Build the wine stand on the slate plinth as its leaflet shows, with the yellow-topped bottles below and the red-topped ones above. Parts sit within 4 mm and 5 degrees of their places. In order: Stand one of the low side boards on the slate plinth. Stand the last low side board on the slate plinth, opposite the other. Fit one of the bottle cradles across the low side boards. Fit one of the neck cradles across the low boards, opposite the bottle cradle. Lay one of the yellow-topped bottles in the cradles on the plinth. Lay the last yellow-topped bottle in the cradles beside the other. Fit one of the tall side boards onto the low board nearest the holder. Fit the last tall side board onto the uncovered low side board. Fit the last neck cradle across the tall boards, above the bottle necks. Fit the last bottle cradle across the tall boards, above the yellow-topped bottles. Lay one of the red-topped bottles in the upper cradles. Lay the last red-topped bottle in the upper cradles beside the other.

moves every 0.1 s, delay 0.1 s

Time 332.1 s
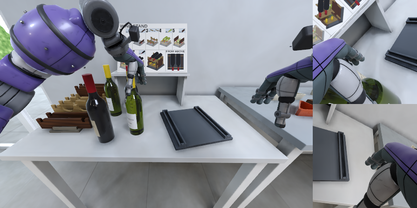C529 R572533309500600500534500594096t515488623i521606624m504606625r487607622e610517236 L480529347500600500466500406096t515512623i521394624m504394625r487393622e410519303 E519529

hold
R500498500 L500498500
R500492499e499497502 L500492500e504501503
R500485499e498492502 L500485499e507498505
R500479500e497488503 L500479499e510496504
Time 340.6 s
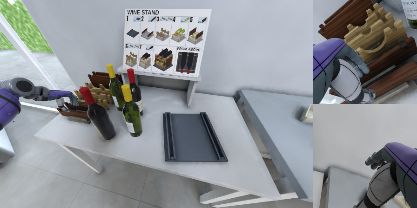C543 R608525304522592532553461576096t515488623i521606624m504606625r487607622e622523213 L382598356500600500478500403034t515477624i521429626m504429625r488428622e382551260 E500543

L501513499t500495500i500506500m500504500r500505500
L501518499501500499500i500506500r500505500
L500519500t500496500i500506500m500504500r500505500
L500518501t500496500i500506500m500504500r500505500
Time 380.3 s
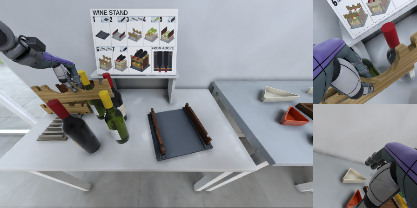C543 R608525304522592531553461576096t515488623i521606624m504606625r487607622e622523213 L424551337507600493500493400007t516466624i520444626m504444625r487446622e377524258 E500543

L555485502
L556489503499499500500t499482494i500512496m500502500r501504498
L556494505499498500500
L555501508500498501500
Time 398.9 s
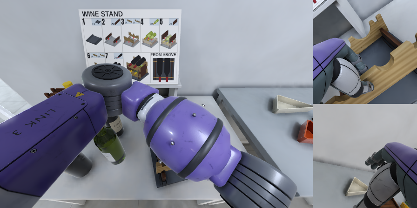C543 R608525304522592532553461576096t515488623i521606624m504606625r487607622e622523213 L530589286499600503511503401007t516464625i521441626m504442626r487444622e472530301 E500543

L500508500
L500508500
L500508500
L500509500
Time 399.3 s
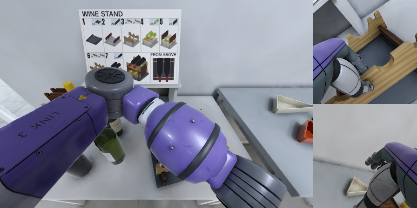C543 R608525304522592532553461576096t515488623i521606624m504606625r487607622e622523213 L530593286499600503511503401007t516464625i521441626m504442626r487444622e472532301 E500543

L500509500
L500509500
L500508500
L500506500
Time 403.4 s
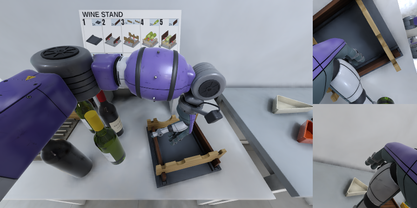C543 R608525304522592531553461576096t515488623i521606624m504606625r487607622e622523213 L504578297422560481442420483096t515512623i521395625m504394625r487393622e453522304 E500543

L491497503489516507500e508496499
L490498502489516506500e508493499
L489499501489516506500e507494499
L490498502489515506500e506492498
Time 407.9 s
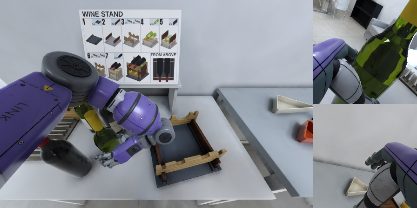C543 R608525304522592532553461576096t515488623i521606624m504606625r487607622e622523213 L453595299424550541548500588077t516496624i521396625m504410625r488408622e449527304 E500543

Lt501470497i500516504m500508500r500498500
L499501501t503459493i499522504m500513499r500498500
Lt502463492m500515498
Lt502462492i499518502m500516498r500502500
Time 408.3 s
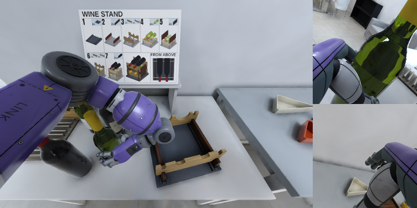C543 R608525304522592532553461576096t515488623i521606624m504606625r487607622e622523213 L453595300424550541548500588070t515491625i521404627m504409625r488408622e449527304 E500543

hold
Li500516501r500501500
L499499500t502461491i500514501m500516498
L499490499
L500480499501499499500
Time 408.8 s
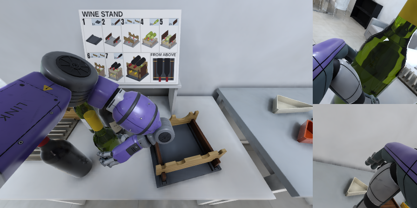C543 R608525304522592531553461576096t515488623i521606624m504606625r487607622e622523213 L453595300424550541548500588067t515491625i520408627m504409625r488409621e449527304 E500543

L505472500504497497500m501518498r500506500
L511469500507494495500t508463492
L515473500510491493500
L517479501512490492500e497478497
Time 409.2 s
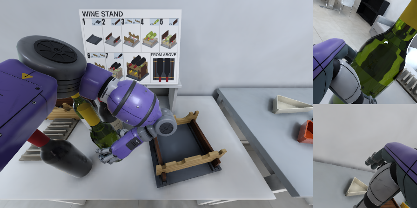C543 R608525304522592532553461576096t515488623i521606624m504606625r487607622e622523213 L455585300424552540542492590067t512490624i520408627m504408625r487409621e446520304 E500543

L518484501513489491500t507462492e498481497
L518485501513488491500e497483497
L518486500512488490500e496485497
L518486500512489490500e496486497
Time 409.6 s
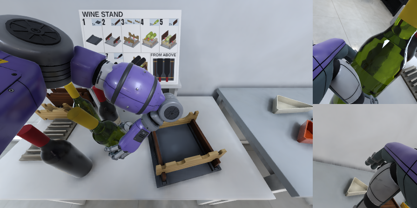C543 R608526304522592531553461576096t515488623i521606624m504606625r487607622e622523213 L462579300425554537525470592067t514490625i520408627m504408625r487409621e445512303 E500543

L518485500513490490500e496485496
L519485500513490490500e496485496
L519485500513489490500e497483495
L519485500512489490500e497485495
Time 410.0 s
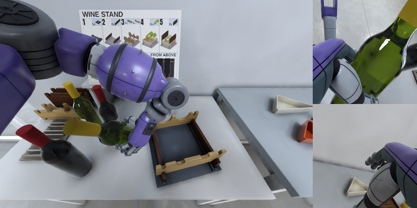C543 R608526304522592532553461576096t515488623i521606624m504606625r487607622e622523213 L469575300427558537508454588067t515490625i520408627m504408625r487409621e443507301 E500543

L519486501512489490500e497486495
L519486502512490490500e497486495
L519488503512490490500e497486495
L520490503513489489500e498488495
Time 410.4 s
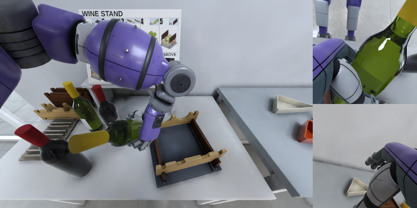C543 R608525304522592532553461576096t515488623i521606624m504606625r487607622e622523213 L477569301431562536485438577067t516490625i520407627m504408625r487409621e442501299 E500543

L519491503512489490500e498488495
L519492504512489490500
L519493505512489490500
L519497505512489489500
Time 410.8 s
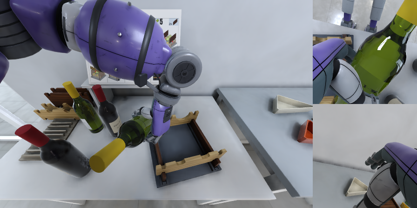C543 R608525304522592532553461576096t515488623i521606624m504606625r487607622e622523213 L485567303434566537463430561067t517489625i520407627m504408625r487410621e441496298 E500543

L519499506513490490500t502464492r500505500
L519500507513490490500
L519502507512490489500t500464492i501515502
L519504508512489489500e502495498
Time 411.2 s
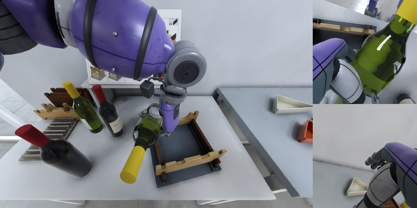C543 R608525304522592531553461576096t515488623i521606624m504606625r487607622e622523213 L493568306438568539445427541067t518489625i520406627m504408625r487410621e442494297 E500543

L518506509512489489500e504495498
L518507509512489489500e506497499
L518506508511489490500e506499500
L518506507512489490500e509499500
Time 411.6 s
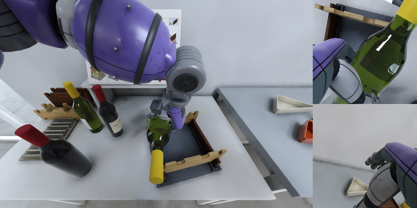C543 R608525304522592531553461576096t515488623i521606624m504606625r487607622e622523213 L499571309442571541431431522068t517489625i521405627m504408625r487410621e443493296 E500543

L517506507512489490500t499464492r500504500e510497499
L517506507512489489500e510497499
L516508507511489489500e510502501
L515511506511490490500e512504502
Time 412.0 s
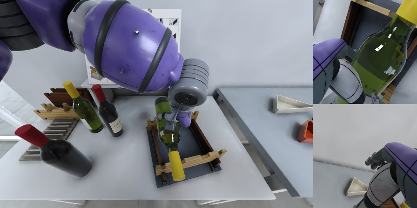C543 R608525304522592532553461576096t515488623i521606624m504606625r487607622e622523213 L508575313446572544419442496068t518489625i521405627m505408625r487410621e448493296 E500543

L511512504508493493500t498464491e512505502
L506511502505496496500e509506502
L503507500e504505502
L501501499501500499500e500502501
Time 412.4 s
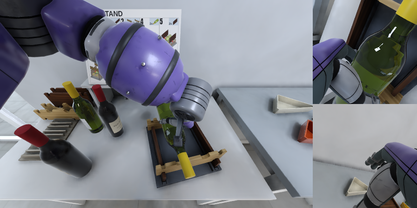C543 R608525304522592531553462576096t515488623i521606624m504606625r487607622e622523213 L511581315448572545415450483068t518489625i521405627m505408625r487410621e452495297 E500543

Le499500500
Lt497464492
hold
hold
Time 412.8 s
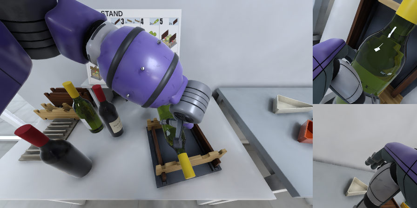C543 R608525304522592531553461576096t515488623i521606624m504606625r487607622e622523213 L511582315448572546415450482068t517489625i521405627m505408625r487410621e452496298 E500543

L500496499
hold
Lt496464491i500516502
hold
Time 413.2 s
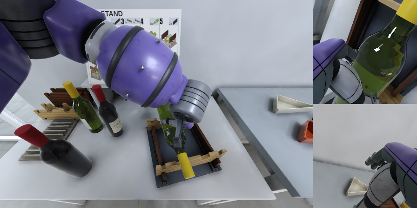C543 R608525304522592531553461576096t515488623i521606624m504606625r487607622e622523213 L511581315448572546415450483068t517489625i521405627m505408625r487410621e452496298 E500543

hold
L501503499499499500500r501505501
L501509500498498500500
L501512499t499464492r501506500
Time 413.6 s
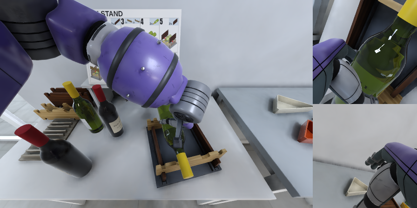C543 R608525304522592532553461576096t515488623i521606624m504606625r487607622e622523213 L511583315448573545415450482068t514490625i522405627m505408625r488409622e452497298 E500543

L501512499e500513505
L501512499e499517506
L500512499e497518506
L500510499e499513504
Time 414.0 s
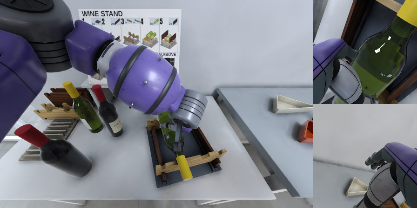C543 R608525304522592532553461576096t515488623i521606624m504606625r487607622e622523213 L511589315447573543415450482068t515490625i522405627m505408625r488409622e453503300 E500543

L501509499t500463492r500506500e503508502
L501506499e502508502
L501505499
L500504499e496512503
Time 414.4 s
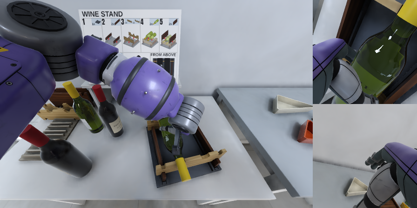C543 R608525304522592532553461576096t515488623i521606624m504606625r487607622e622523213 L511594315447573543415450482068t515490625i522405627m505408625r488409622e453508302 E500543

L500503499
L501502499
hold
L500501499t501462492i500514502m499518498r500504500
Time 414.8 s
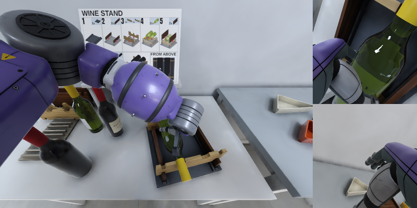C543 R608525304522592531553461576096t515488623i521606624m504606625r487607622e622523213 L512595315448573543415450482068t515490625i521406627m505408625r488410622e452511303 E500543

hold
L500501499t501462491r500502500
L500501499500500500500
hold
L499503500t501470495i500511502m500512499r500501500
Lt500490500i500504501m500504500r500501500
L499502500t501500500i500499500m500499500r500499500
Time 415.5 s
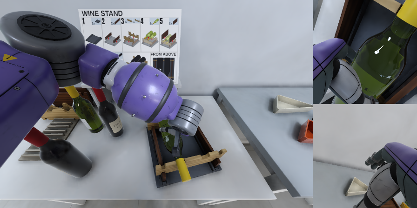C543 R608525304522592532553461576096t515488623i521606624m504606625r487607622e622523213 L512595315448573543415451481070t514493624i521405627m504410626r488411621e452511303 E500543

L499501500t501500500i501498500m500498500r500498500
L499500500t501500500m500497500r500497500
L500499500t500501500m500497500r500497500
L501497501t500505500i500498500m500495500r500494500
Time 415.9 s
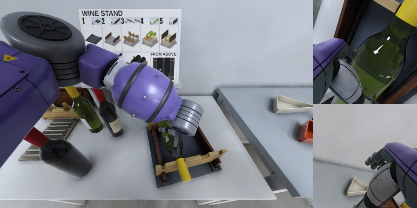C543 R608525304522592531553461576096t515488623i521606624m504606625r487607622e622523213 L512595314448573543415450482074t514495624i521403627m504408626r488409622e452511303 E500543

L505491501t500511500i500494499m500494500r500493500
L510483502i500494498m500497500r500495500
L514476503t501505500i500494498
L514473504499500499500t501504500m500496500r500496500
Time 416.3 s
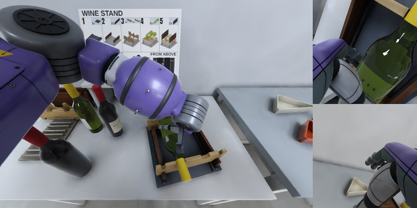C543 R608525304522592532553461576096t515488623i521606624m504606625r487607622e622523213 L514590315448573544415450482091t514505624i521398625m504402626r487401622e453510302 E500543

L508471505497497497500t500507498m500492499r500492500
L499471506494494494500i500499500
L489473507491492490500m500496500e469490497
L482474507490491487500t500501500e458494496
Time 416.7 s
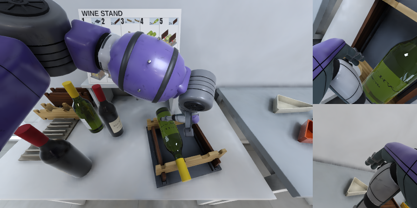C543 R608525304522592532553461576096t515488623i521606624m504606625r487607622e622523213 L516579317450579536413454480096t515512623i521394624m504395625r487394622e451505301 E500543

L477475508489490486500e454497494
L475477507488490486500e453504493
L474478508489490487500
L473479507489490487500
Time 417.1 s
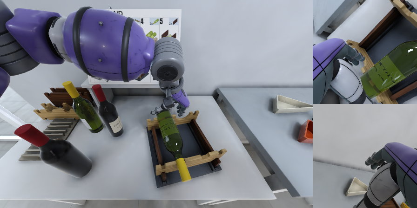C543 R608525304522592532553461576096t515488623i521606624m504606625r487607622e622523213 L509570319461590519409466475096t515512623i521395624m504394625r487393622e433504299 E500543

L470479507489490486500
L467478507489491485500
L464479508489491485500
L461479508490491484500e457511475
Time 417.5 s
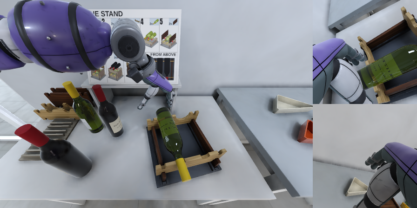C543 R608525304522592532553461576096t515488623i521606624m504606625r487607622e622523213 L496561322482598497408482466096t515512623i521395624m504394626r487393622e414508294 E500543

L459481508490491485500
L455480509491491485500
L453483508491492485500
L450485508491491484500
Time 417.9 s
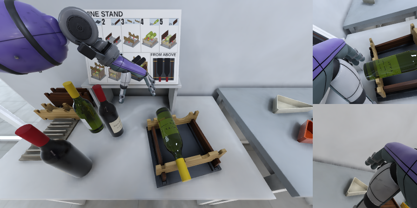C543 R608525304522592532553461576096t515488623i521606624m504606625r487607622e622523213 L482554324502599485410495457096t515512623i521395624m504394626r487393622e397514283 E500543

L449487508490491484500
L449488508490491485500e478510472
L447490509491491486500e482507474
L446492509491490486500
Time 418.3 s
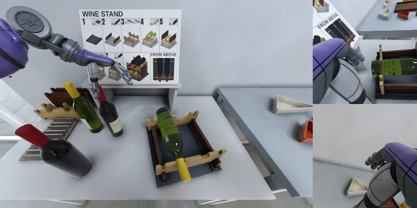C543 R608525304522592532553461576096t515488623i521606624m504606625r487607622e622523213 L459547328530591472418510444096t515512623i521395624m504394626r487393622e385520271 E500543

L444495510491490485500
L443498511491490485500
L443501513492491485500
L441504514493491485500
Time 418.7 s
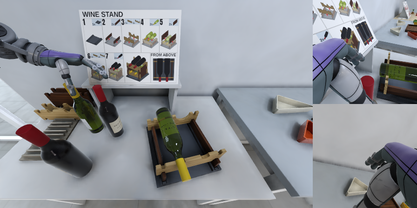C543 R608526304522592532553461576096t515488623i521606624m504606625r487607622e622523213 L437545332553579467430518431096t515512623i521395624m504394626r487393622e379525263 E500543

L442508515493491485500
L445512516494490486500
L447517516494490487500e512520519
L450521514493489489500e516523524
